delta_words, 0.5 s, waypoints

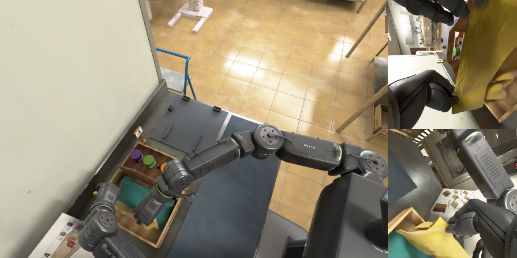R -178 686 94, -44 90 -2, -47 -24 -85, 0, tips 12 35 105, 16 45 106, 4 44 108, -11 38 103, -23 40 92. L -327 689 165, -67 71 20, -38 -10 -92, 0, tips 14 -37 102, 17 -48 105, 4 -48 104, -10 -43 102, -24 -45 92. Base. Camera 857, -3 85 52, 100 3 0

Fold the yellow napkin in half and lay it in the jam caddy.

R right 6 down 6 away 8 tipaway 2 tipright 1t503522491i500485494m500491495r500500500l500500500 L right 5 down 6 away 8 tipaway 2 tipright 1t501490496i499510496m499502499r500499500l500500500 B500500500
